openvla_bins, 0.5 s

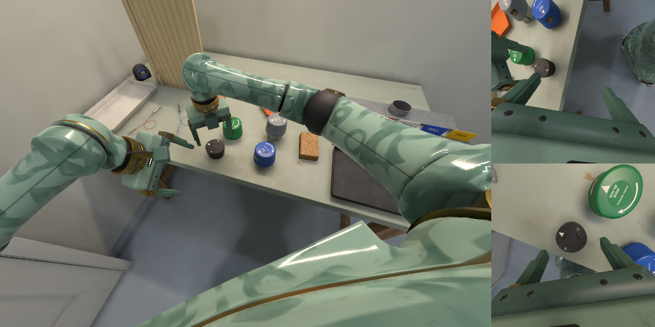R -103 -86 581, 1 56 83, 93 -31 20, 92. L -161 13 453, 41 19 89, -26 96 -9, 110. Camera 519, 0 -56 -83

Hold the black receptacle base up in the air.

125 141 148 128 128 128 213 125 119 132 128 134 101 248
